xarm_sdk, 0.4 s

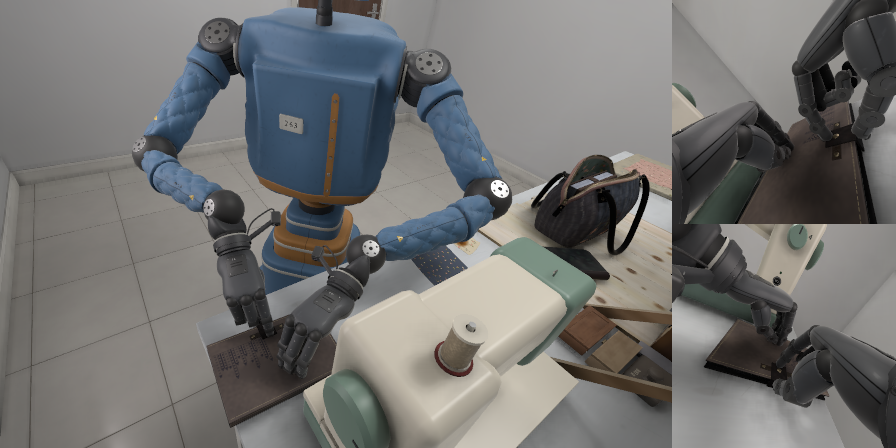R 606 41 26, 19 30 -94, 86 42 31, 7, tips 16 32 122, 25 68 126, 6 44 65, -13 41 58. L 664 111 29, 47 -20 -86, -80 32 -51, 0, tips 16 -48 121, 24 -54 125, 6 -52 125, -13 -51 121. Camera 959 193 551, -79 -10 -61, -20 97 10
right.set_servo_cartesian([606.3, 40.8, 26.1, 161.9, -10.2, 119.3])
right.set_gripper_position(65)
right.move_thumb(16.2, 32.1, 122.0)
right.move_index(25.4, 67.6, 126.1)
right.move_middle(5.6, 44.2, 65.1)
right.move_ring(-13.4, 41.1, 57.9)
left.set_servo_cartesian([664.2, 110.8, 28.8, -149.4, -0.5, -112.2])
left.set_gripper_position(0)
left.move_thumb(16.1, -47.6, 120.9)
left.move_index(24.1, -53.7, 125.4)
left.move_middle(5.6, -51.8, 124.9)
left.move_ring(-13.0, -51.5, 121.1)

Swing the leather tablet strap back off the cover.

right.set_servo_cartesian([602.5, 36.4, 28.4, 150.2, -12.2, 121.6])
right.set_gripper_position(0)
right.move_thumb(21.7, 63.1, 108.5)
right.move_index(22.2, 27.6, 105.3)
right.move_middle(5.6, 45.3, 63.3)
right.move_ring(-13.3, 41.6, 57.3)
left.set_servo_cartesian([664.3, 111.5, 22.7, -149.8, -0.3, -112.0])
left.move_thumb(17.0, -46.7, 121.1)
left.move_index(23.1, -46.2, 123.2)
left.move_middle(5.6, -48.8, 123.9)
left.move_ring(-12.9, -49.4, 121.1)
